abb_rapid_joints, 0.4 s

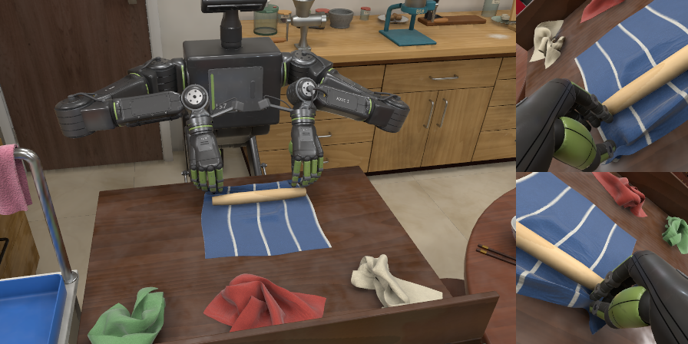R joints 91 44 -81 131 -120 90 -93, 420 -105 826, 0 8 -100, 100 0 0, 0, tips 17 41 125, 22 53 126, 4 48 125, -13 47 122, -28 49 109. L joints 75 41 -64 131 55 -100 77, 419 104 826, 0 -7 -100, -100 4 0, 23, tips 13 -28 123, 23 -64 128, 2 -68 127, -13 -66 122, -28 -69 110. Torso joints 218. Base. Camera 1386 -207 1496, -82 18 -54, 20 98 1
T_ROB_R: MoveAbsJ [90.5,44.1,-80.8,131.1,-120.2,90.0,-93.4], vmax, fine, tool0;
T_ROB_R: g_MoveTo 0.0;
T_ROB_R: Set_thumb [16.7,41.1,124.8];
T_ROB_R: Set_index [21.9,53.2,126.3];
T_ROB_R: Set_middle [4.4,48.4,124.9];
T_ROB_R: Set_ring [-12.7,47.0,121.9];
T_ROB_R: Set_little [-27.9,48.6,109.1];
T_ROB_L: MoveAbsJ [75.2,40.7,-63.9,131.1,54.8,-99.7,77.4], vmax, fine, tool0;
T_ROB_L: g_MoveTo 23.5;
T_ROB_L: Set_thumb [13.2,-27.7,123.4];
T_ROB_L: Set_index [23.3,-64.1,127.9];
T_ROB_L: Set_middle [2.3,-68.3,127.1];
T_ROB_L: Set_ring [-12.5,-66.1,122.1];
T_ROB_L: Set_little [-28.5,-68.9,110.0];
Set_torso [218.2];
Set_base [0.0,0.0,0.0];

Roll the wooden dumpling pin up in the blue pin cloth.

T_ROB_R: Set_thumb [18.7,73.4,108.4];
T_ROB_R: Set_index [19.2,33.9,117.4];
T_ROB_R: Set_middle [4.9,40.4,120.6];
T_ROB_R: Set_ring [-12.7,47.3,121.9];
T_ROB_L: MoveAbsJ [75.5,40.8,-64.6,132.2,54.5,-99.0,74.0], vmax, fine, tool0;
T_ROB_L: g_MoveTo 37.7;
T_ROB_L: Set_thumb [14.2,-20.4,123.6];
T_ROB_L: Set_index [22.8,-73.4,126.6];
T_ROB_L: Set_middle [2.9,-73.3,126.6];
T_ROB_L: Set_ring [-12.5,-72.5,121.5];
T_ROB_L: Set_little [-27.5,-74.8,109.3];
Set_base [-0.2,-0.3,0.0];
